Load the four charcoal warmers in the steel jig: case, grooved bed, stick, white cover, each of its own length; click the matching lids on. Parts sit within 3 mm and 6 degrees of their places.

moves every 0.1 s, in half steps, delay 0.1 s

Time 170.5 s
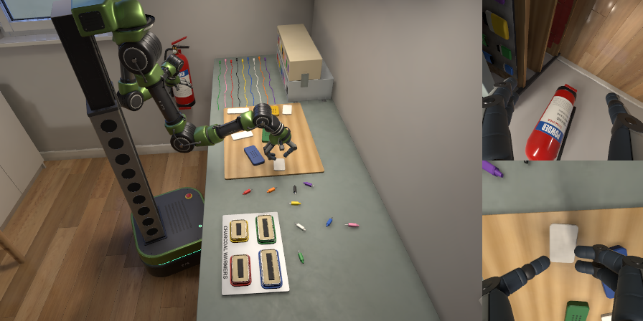C541 R530724504500600500400500491044t500468631i512530633m488530633e431695511 L394736682518588545411533470126t500575645i512426647m488426647e351694592

hold
hold
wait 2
R497520499
R497540499
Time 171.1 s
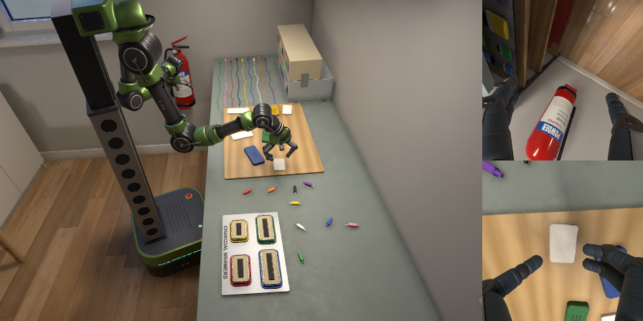C541 R530724504500600500400500491054t500464633i512535634m488535635e431695511 L394736682518588545411533470126t500575645i512426647m488426647e351694592

R497552499
R497546499
R498536501
R498524501
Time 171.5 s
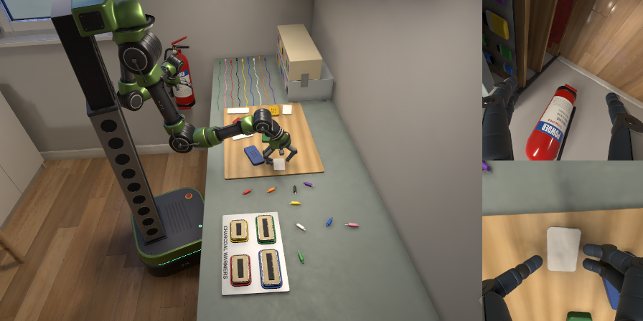C541 R530731504500600500400500491054t500464633i512535634m488535635e429696511 L394736682518588545411533470126t500575645i512426647m488426647e351694592

R498514501
hold
hold
hold
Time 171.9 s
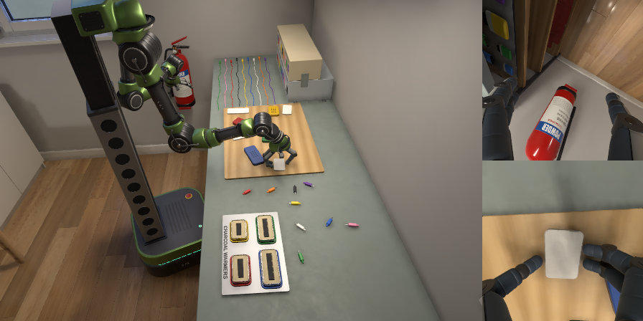C541 R530734504500600500400500491054t500464633i512535634m488535635e428696511 L394736682518588545411533470126t500575645i512426647m488426647e351694592

Rt500509496i500491496m500492496
Rt500512496i500488496m500488496
Rt500511497i500489497
Rt500497500i500503500m500504500
Rt500498500i500502500m500504500
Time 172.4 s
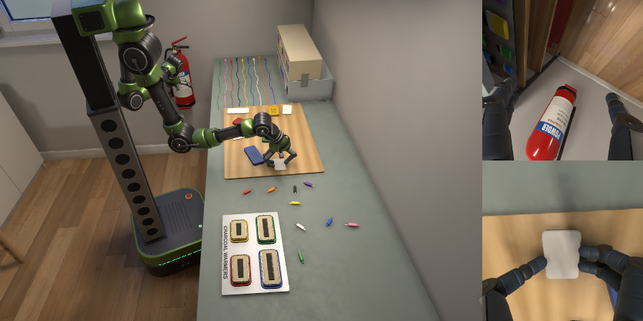C541 R530734504501600500400501491037t500472630i512527632m488527632e428696511 L394736682518588545411533470126t500575645i512426647m488426647e351694592

Rt500502499i500498499m500499499
Rt500507498i500493498m500493498
hold
hold
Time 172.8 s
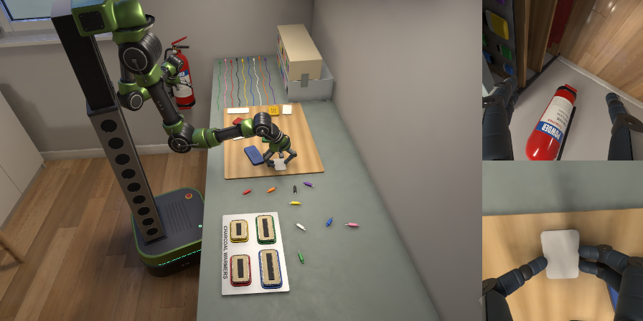C541 R530734504501600500400501491037t500473629i512527631m488527631e428696511 L394736682518588545411533470126t500575645i512426647m488426647e351694592

hold
R497500499t500506498
R497498499i500495498m500495498
R497496499
R497492499t500507497i500494498m500494498
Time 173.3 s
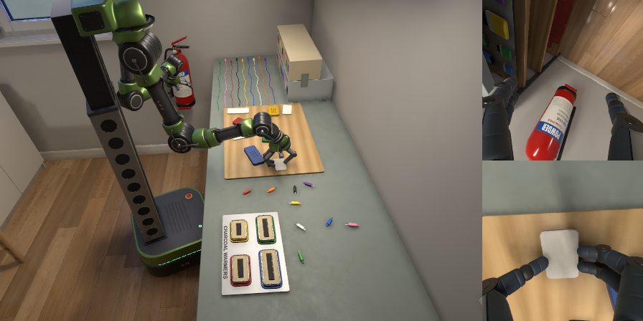C541 R530734504501600500400501491037t500473629i512527631m488527631e428696511 L394736682518588545411533470126t500575645i512426647m488426647e351694592

R498486501
R498478501t500509497i500493498m500493498
R497468497
R493458488t500510496i500492497m500492497
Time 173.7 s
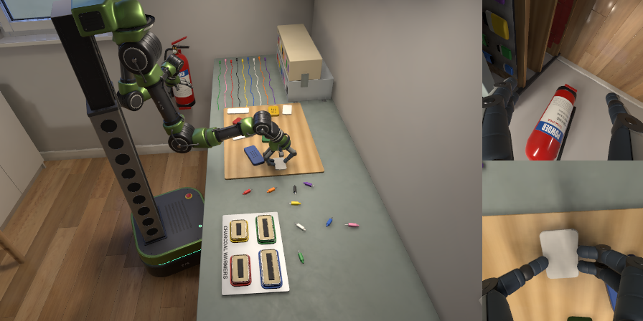C541 R530732504500600500400500491037t500473629i512527631m488527631e428696511 L394736682518588545411533470126t500575645i512426647m488426647e351694592

R482448468
R469442443500502500500t500511495
R452446415
R440456388t500512494i500491496m500490496
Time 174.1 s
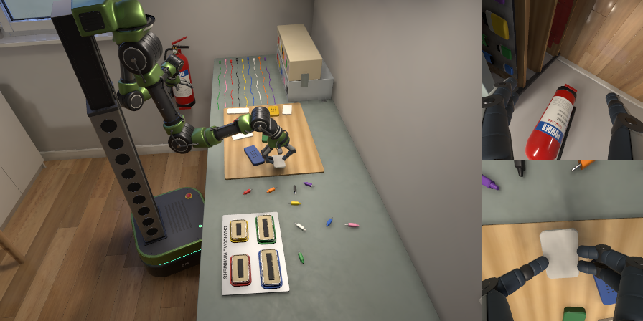C541 R527724499501600500400501491037t500473629i512527631m488527631e429696510 L394736682518588545411533470126t500575645i512426647m488426647e351694592

R430468370498502501500
R424478360498504501500t500513494i500490496
R423486358
R422490356t500514493i500489496m500489496
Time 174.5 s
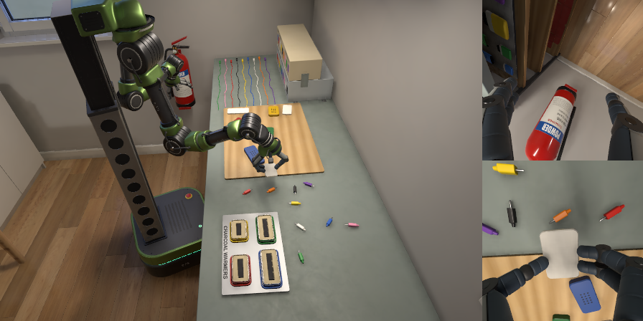C541 R515718475501600500400501493037t500473629i512527631m488527631e424696506 L394736682518588545411533470126t500575645i512426647m488426647e351694592

R422496356500502500500
R422500356500502500500t500515492i500488495m500488495
R422506356500504500500
R422510356t500516492i500487495m500487495
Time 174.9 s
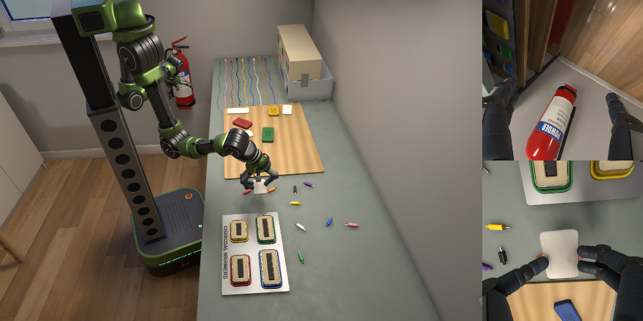C541 R504718455501600500400501494037t500473629i512527631m488527631e423696503 L394736682518588545411533470126t500575645i512426647m488426647e351694592

R424516362
R431524374498502501500t500517491i500486494m500486494
R444532397498502501500
R458538426t500518490i500485494m500485494
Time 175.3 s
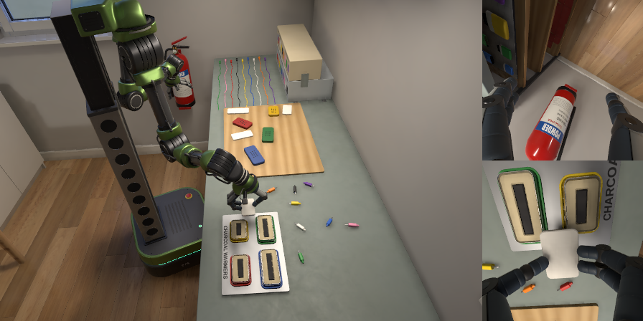C541 R493721433501600501400501495037t500473629i512527631m488527631e424695495 L394736682518588545411533470126t500575645i512426647m488426647e351694592

R474534456
R486522479t500519489m500484493
R493510492
Rt500520488i500484493
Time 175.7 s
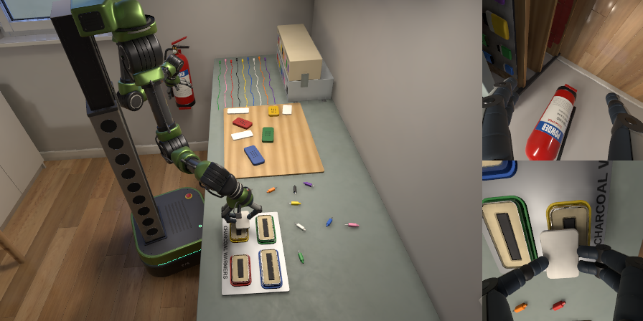C541 R489727425501600500400501496037t500473629i512527631m488527631e423695492 L394736682518588545411533470126t500575645i512426647m488426647e351694592

hold
Rt500521488i500483493m500483492
R497498499
R491500486t500522487i500482492m500482492
R482500475
R478504468
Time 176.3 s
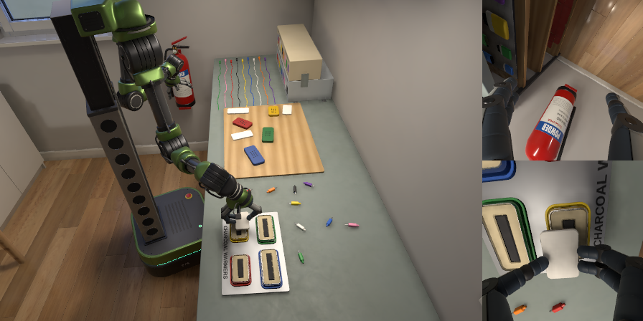C541 R488727425501600500400501496037t500473629i512527631m488527631e423694492 L394736682518588545411533470126t500575645i512426647m488426647e351694592

R479506471
R487510481
R492512490498500501500
R497514497
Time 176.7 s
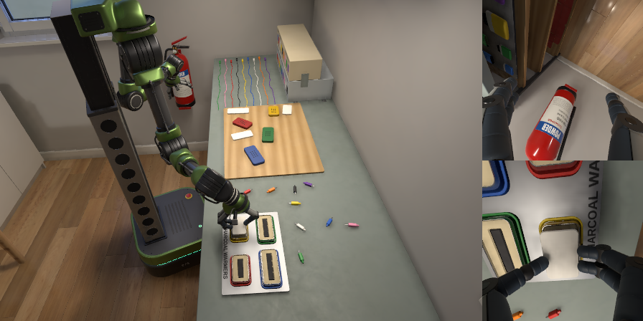C541 R486728420501600500400501496037t500473629i512527631m488527631e423694490 L394736682518588545411533470126t500575645i512426647m488426647e351694592

R498512501
R499508503
hold
hold
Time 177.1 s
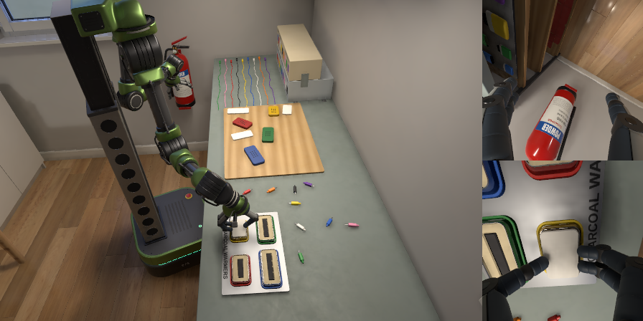C541 R485730419500600499400500496037t500473629i512527631m488527631e423694490 L394736682518588545411533470126t500575645i512426647m488426647e351694592

hold
Rt500518491i500486495m500485494
Rt500506497i500495498m500495498
Rt500499500i500501500m500501500
Rt500498500i500502500m500502500
Rt500496500i500504500m500504500
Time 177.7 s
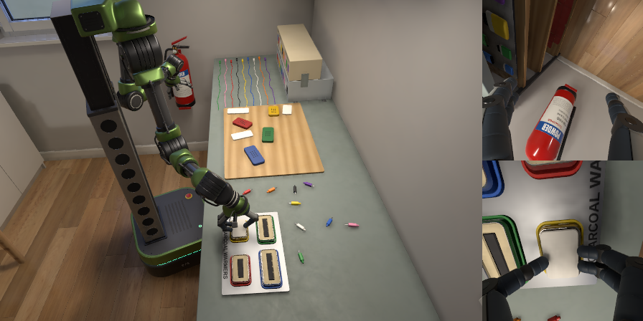C541 R485731419500600499400500496037t500473629i512527631m488527631e423694490 L394736682518588545411533470126t500575645i512426647m488426647e351694592

Rt500495500i500505500m500505500
Rt500493505i500507504m500507504
hold
Ri500503503
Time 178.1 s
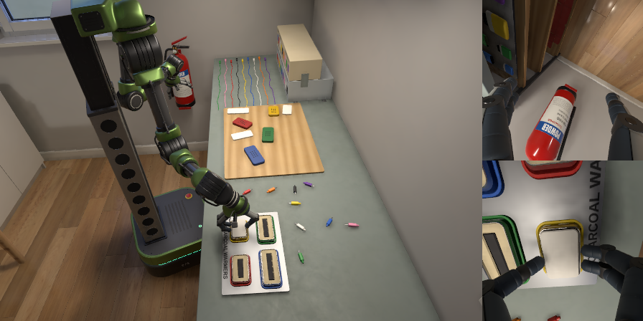C541 R485731419500600499400500496050t500466632i512534633m488533633e423694490 L394736682518588545411533470126t500575645i512426647m488426647e351694592

Rt500499501
hold
R498496501
R498494501
R498488501
R497482503
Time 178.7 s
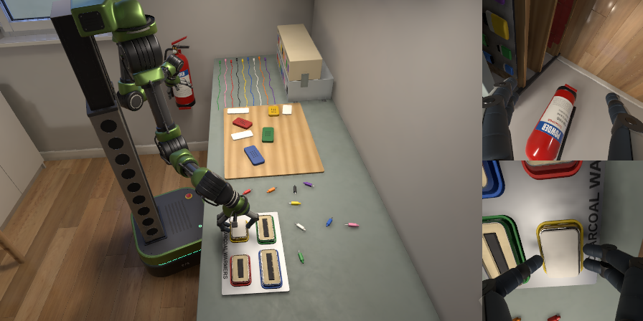C541 R485730419500600499400500496054t500464634i512535635m488536635e423694490 L394736682518588545411533470126t500575645i512426647m488426647e351694592

R498468513500496500500
R498458529500490500500
R500452559500478500500
R500452594500466500500
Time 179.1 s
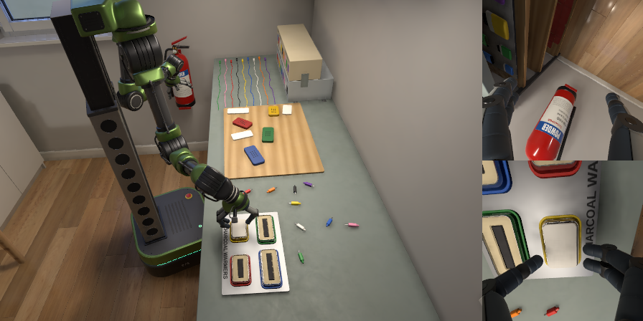C541 R485725422500600499400500493054t500464634i512535635m488536635e423694490 L394736682518588545411533470126t500575645i512426647m488426647e351694592

R502460629501454502500
R502468652501444502500
R503476667503438501500
R503482673502436499500
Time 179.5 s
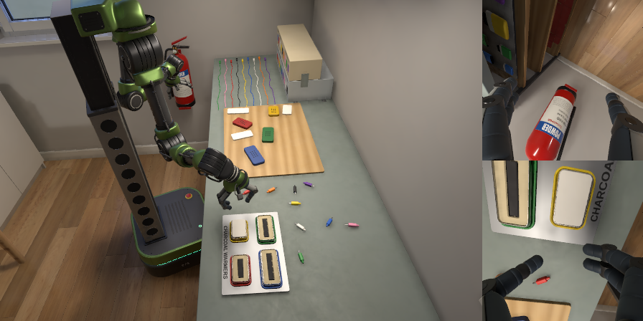C541 R486719445500600499407499464054t500464634i512535635m488536635e419697500 L394736682518588545411533470126t500575645i512426647m488426647e351694592

R504486675502436499500
R502488676502434499500
R502492676503434501500
R502494676503434501500
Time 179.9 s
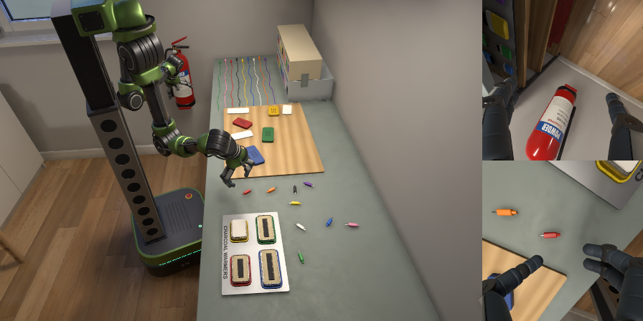C541 R487717473500600499426499433054t500464634i512535635m488536635e412698510 L394736682518588545411533470126t500575645i512426647m488426647e351694592

R502498676503434501500
R502500676502434499500
R502504676502434499500
R504506675502434499500
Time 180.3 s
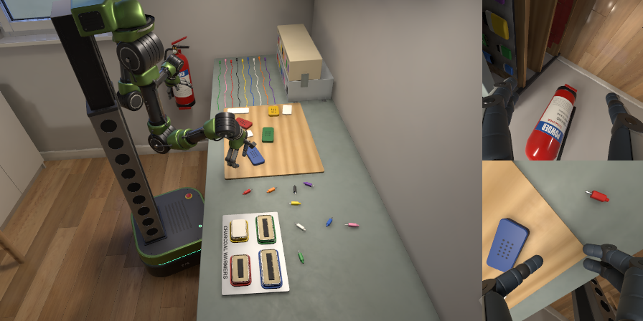C541 R487717498500600499450499413054t500464634i512535635m488536635e408698513 L394736682518588545411533470126t500575645i512426647m488426647e351694592

R504508675503434501500
R504512675503436501500
R504518675503436501500
R503524673504436501500
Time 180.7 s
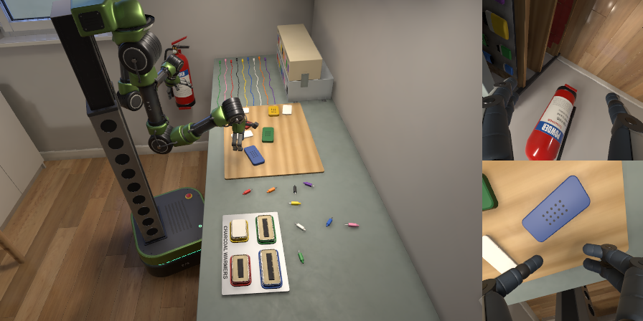C541 R488718525500600498484498401054t500464634i512535635m488536635e407698513 L394736682518588545411533470126t500575645i512426647m488426647e351694592

R504528663504440501500
R502530646504446501500
R501524619502456499500
R499516592502466499500
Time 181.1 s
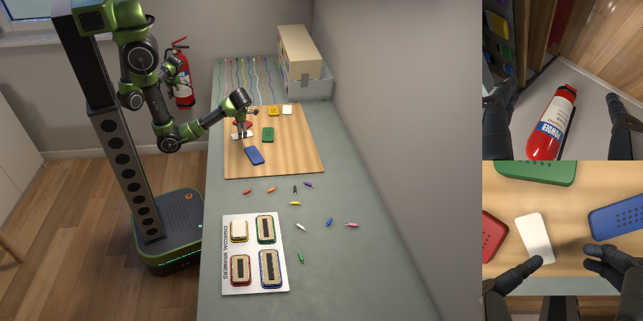C541 R489723553500600499520499402054t500464634i512535635m488536635e415698515 L394736682518588545411533470126t500575645i512426647m488426647e351694592

R500508558
R500502530502490499500
R500500511
hold
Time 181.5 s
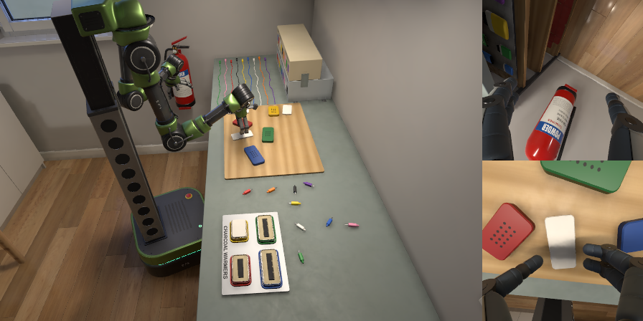C541 R489724560500600499528499404054t500464634i512535635m488536635e417698516 L394736682518588545411533470126t500575645i512426647m488426647e351694592

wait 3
R499500498
R499500496
hold
hold
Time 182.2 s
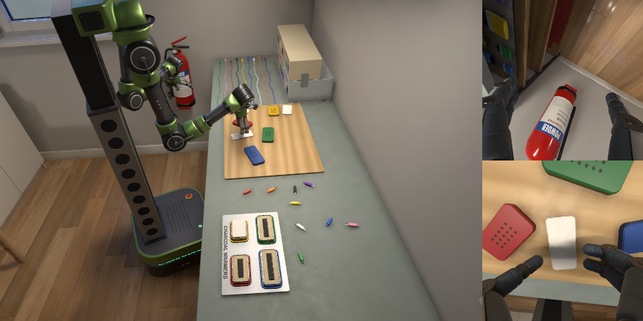C541 R489724560500600500528500404054t500464634i512535635m488536635e418697516 L394736682518588545411533470126t500575645i512426647m488426647e351694592

hold
R497518499
R497538499
R497548499
R499546498
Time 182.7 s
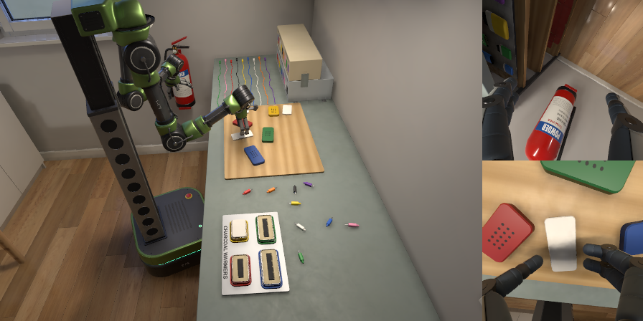C541 R489727560500600500528500404054t500464634i512535635m488536635e417698516 L394736682518588545411533470126t500575645i512426647m488426647e351694592

R499536498
R497524499
R497514499
hold
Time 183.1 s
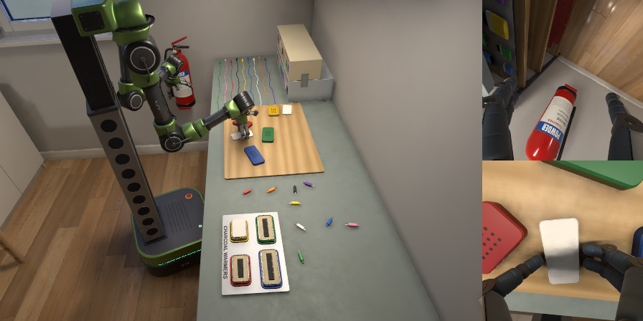C541 R489733560500600500528500404054t500464634i512535635m488536635e415698515 L394736682518588545411533470126t500575645i512426647m488426647e351694592

hold
Rt500499500
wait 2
Rt500508496i500492496m500491496
Rt500512496i500488496m500488496
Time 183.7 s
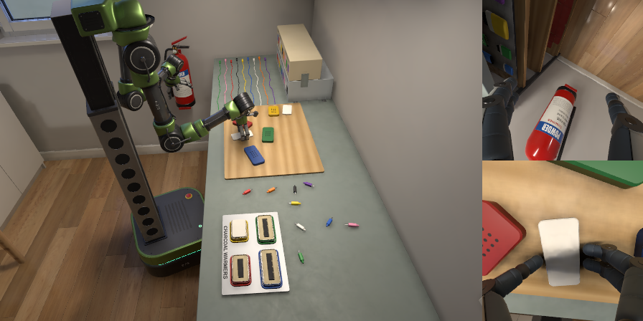C541 R489734560500600500528500404054t500464633i512535635m488535635e415698515 L394736682518588545411533470126t500575645i512426647m488426647e351694592

hold
Rt500500499i500501500m500501500
Rt500498500
Rt500505498i500495498m500496498
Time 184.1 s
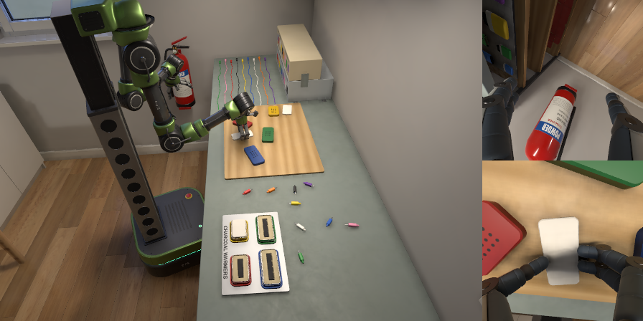C541 R489734560500600500528500404038t500472630i512528632m488528632e415698515 L394736682518588545411533470126t500575645i512426647m488426647e351694592

hold
Rm500494498
hold
R497498499
R497496499t500506498i500494498m500494498
R497492499
R498486501
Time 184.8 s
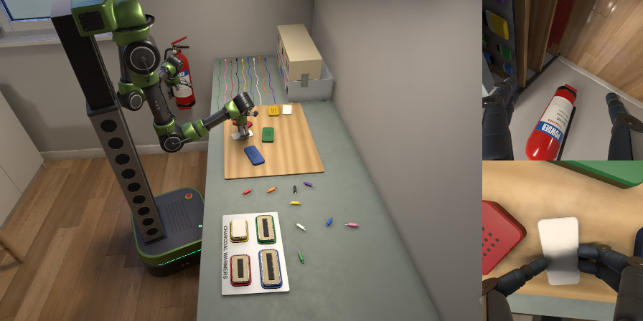C541 R489733560500600500528500404037t500473629i512527631m488527631e415698515 L394736682518588545411533470126t500575645i512426647m488426647e351694592

R500478500t500508497i500493497m500493497
R501468496500502500500
R502458487500504500500
R504448464500512500500t500510496i500492497m500492497
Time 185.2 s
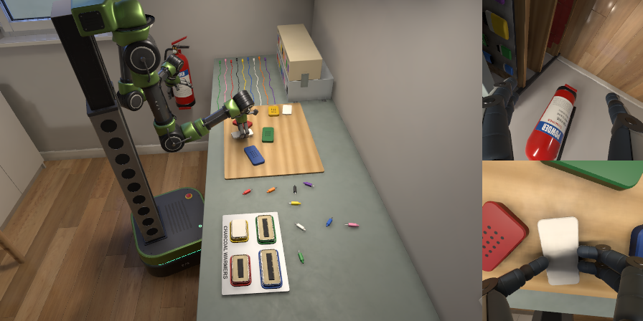C541 R489731560500600500528500404037t500473629i512527631m488527631e416698515 L394736682518588545411533470126t500575645i512426647m488426647e351694592

R508442435500524500500
R514444399500538500500t500511495
R520456367500552500500
R525468346500560500500t500512495i500491497m500491497
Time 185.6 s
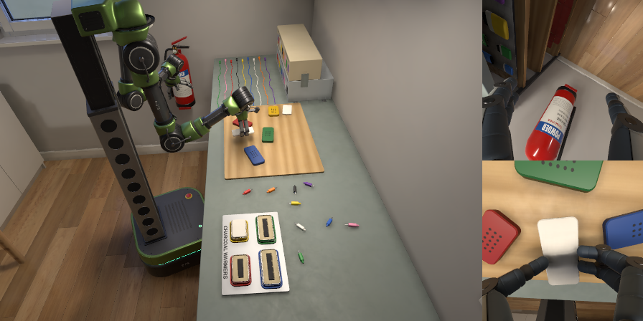C541 R491722551500600500518500402037t500473629i512527631m488527631e416698515 L394736682518588544411533470126t500575645i512426647m488426647e351694592

R525478335500564500500
R526484331500566500500t500513494i500490496m500490496
R525488329498566501500
R527490328498566501500t500514493i500489496m500489496
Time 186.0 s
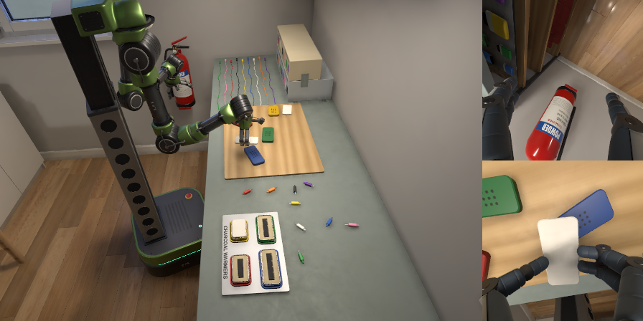C541 R495718526500600501484501401037t500473629i512527631m488527631e414698513 L394736682518588545411533470126t500575645i512426647m488426647e351694592

R527492328498566501500
R527494328497566499500t500516492i500488495m500488495
R527498328497566499500
R527500328497566499500
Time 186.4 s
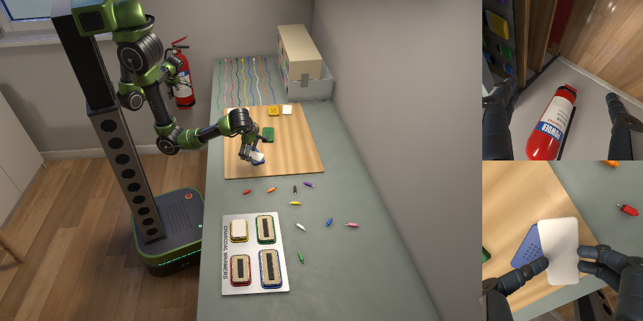C541 R500717499500600501449501414037t500473629i512527631m488527631e418697510 L394736682518588545411533470126t500575645i512426647m488426647e351694592

R527504328497568499500t500517491i500487495m500487495
R527506328498566501500
R527510328498566501500t500518490i500486494m500486494
R528516330497566499500
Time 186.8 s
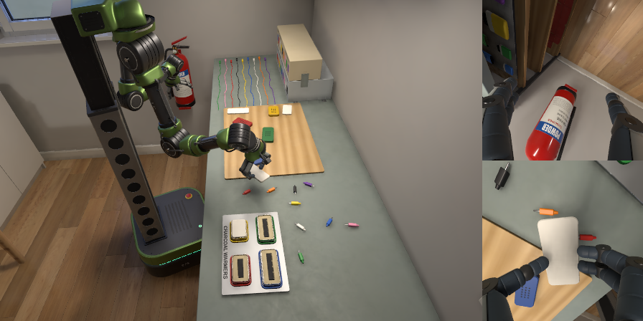C541 R504717472500600501422501438037t500473629i512527631m488527631e424696503 L394736682518588545411533470126t500575645i512426647m488426647e351694592

R529526332497566499500
R526536342497562499500t500520489i500484494m500484494
R524540355497558499500
R521534375497548499500
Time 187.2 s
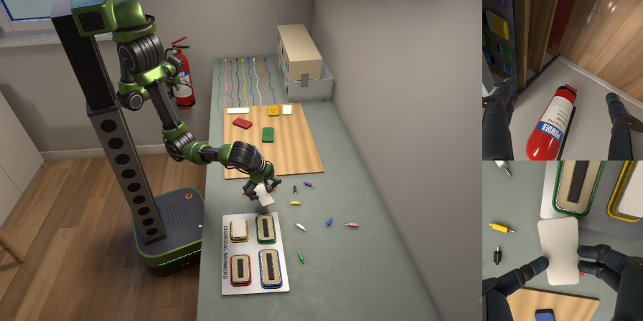C541 R509721445500600501405501470037t500473629i512527631m488527631e431693493 L394736682518588545411533470126t500575645i512426647m488426647e351694592

R517524400497540499500t500521488i500483493m500483493
R511512430497528499500
R505504462t500522487i500482492m500482492
R500500483
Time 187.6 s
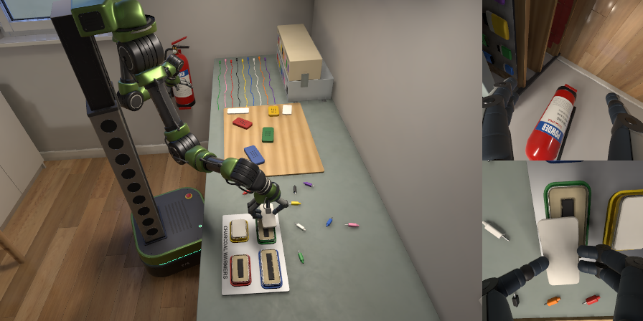C541 R512726428501600501400501493037t500473629i512527631m488527631e436690486 L394736682518588545411533470126t500575645i512426647m488426647e351694592

hold
Rt500523486i500481491m500481491
hold
hold
hold
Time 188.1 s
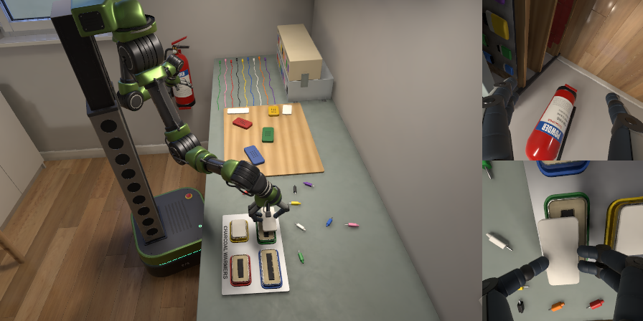C541 R513726425501600500400501496037t500473629i512527631m488527631e436690485 L394736682518588545411533470126t500575645i512426647m488426647e351694592

R499496503
R498496505
hold
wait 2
R498498501
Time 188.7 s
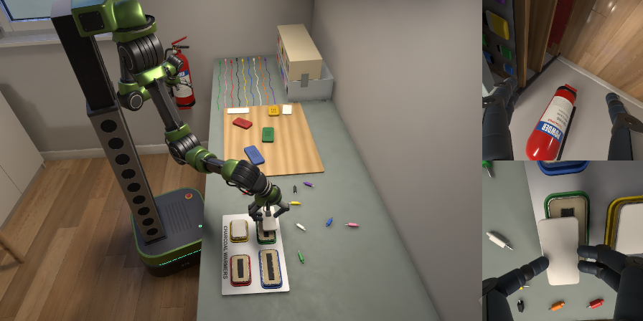C541 R513726426501600500400501496037t500473629i512527631m488527631e436690485 L394736682518588545411533470126t500575645i512426647m488426647e351694592

hold
R497498499
R489500487
R482504475499500503500
R478508470
R482512473
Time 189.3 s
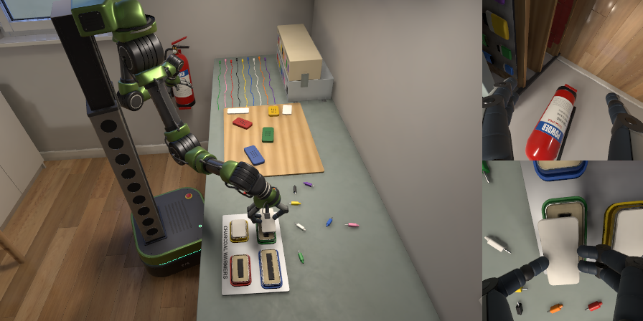C541 R511727424500600500400500496037t500473629i512527631m488527631e436689484 L394736682518588545411533470126t500575645i512426647m488426647e351694592

R485514482
R491514493
R496514499
R498512501
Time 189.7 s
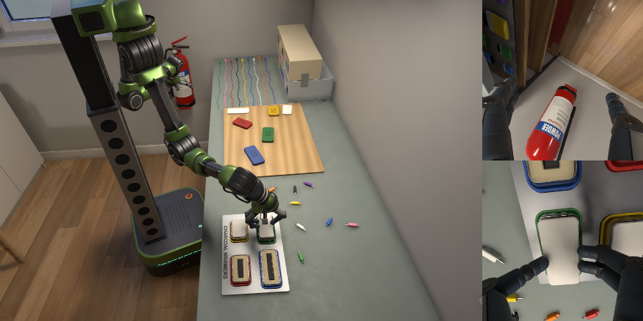C541 R509729420500600500400500496037t500473629i512527631m488527631e436689483 L394736682518588545411533470126t500575645i512426647m488426647e351694592

R498508501
hold
hold
hold
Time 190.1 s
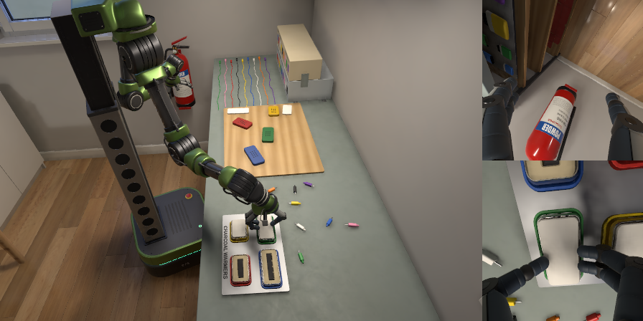C541 R509731420500600500400500496037t500473629i512527631m488527631e435689483 L394736682518588545411533470126t500575645i512426647m488426647e351694592

Rt500518490i500485494m500485494
Rt500506497i500495498m500495498
Rt500499500i500501500m500501500
Rt500498500i500502500m500502500
Rt500496500i500504500m500504500
Rt500495500i500505500m500505500
Rt500493505i500507504m500507504
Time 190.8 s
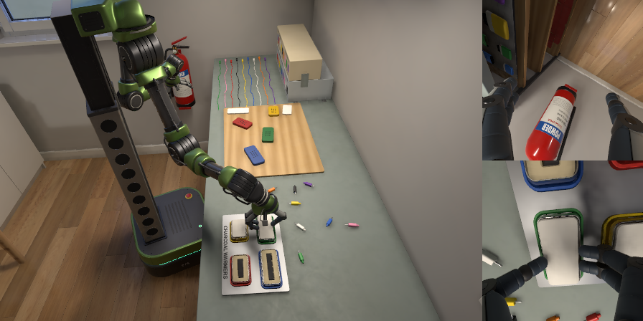C541 R509731420500600500400500496042t500471629i512530632m488530631e435689483 L394736682518588545411533470126t500575645i512426647m488426647e351694592

Ri500505503
Rm500503502
Rt500498501
Rt500499500
R498496501
R498494501
R498488501
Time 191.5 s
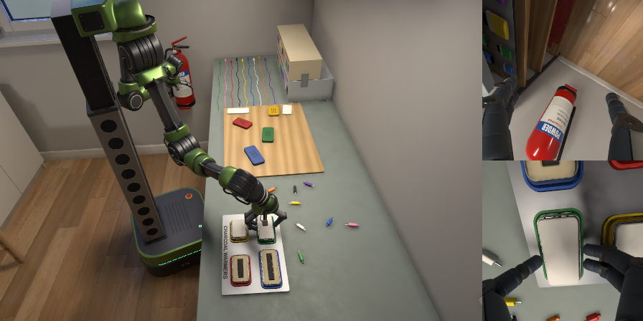C541 R509731420500600500400500496054t500464633i512535634m488535634e435689483 L394736682518588545411533470126t500575645i512426647m488426647e351694592

R497480503
R495468515500498500500
R494458530500494500500
R490452561500488500500
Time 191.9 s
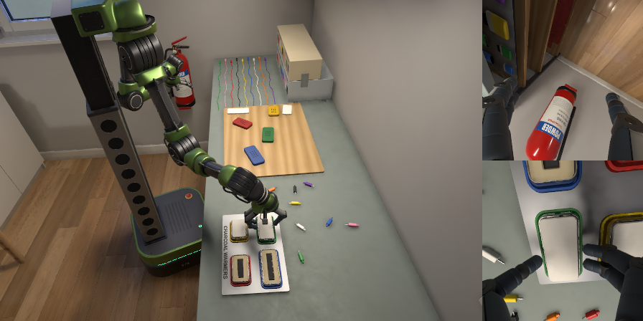C541 R509728421500600500400500496054t500464633i512535634m488535634e436689483 L394736682518588545411533470126t500575645i512426647m488426647e351694592

R485454595500480500500
R481462628500472500500
R479472652500466500500
R477480666500462500500
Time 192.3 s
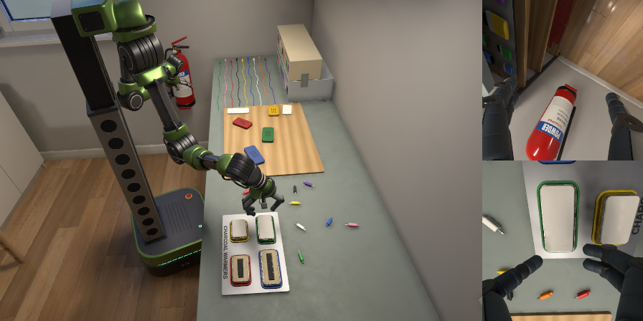C541 R507721436500600499401500484054t500464633i512535634m488535634e431693493 L394736682518588545411533470126t500575645i512426647m488426647e351694592

R475484671503462501500
R473488673503462501500
R473488673503462501500
R473490673502460499500
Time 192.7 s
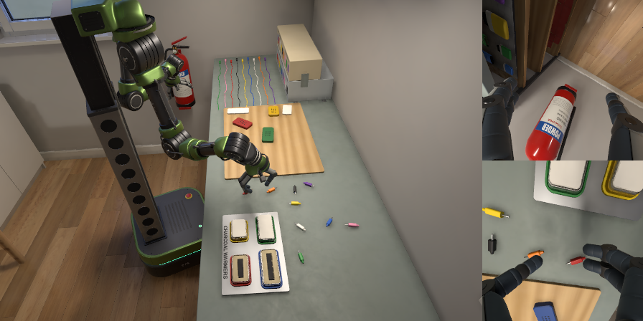C541 R504718464500600499407499464054t500464633i512535634m488535634e422697504 L394736682518588545411533470126t500575645i512426647m488426647e351694592

R475490673502460499500
R476492675502460499500
R476494675503462501500
R476496675503462501500
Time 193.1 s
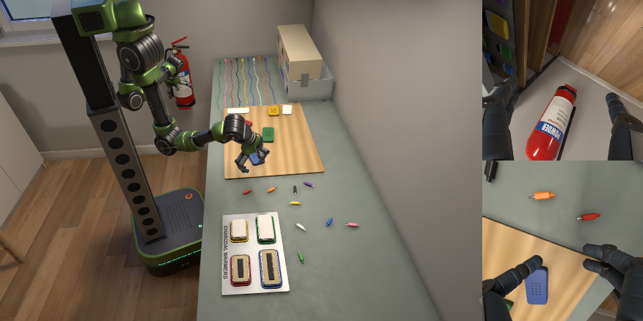C541 R500717491500600499417499445054t500464633i512535634m488535634e412698512 L394736682518588545411533470126t500575645i512426647m488426647e351694592

R475498673503462501500
R476498675502460499500
R474500675502460499500
R476502675502460499500
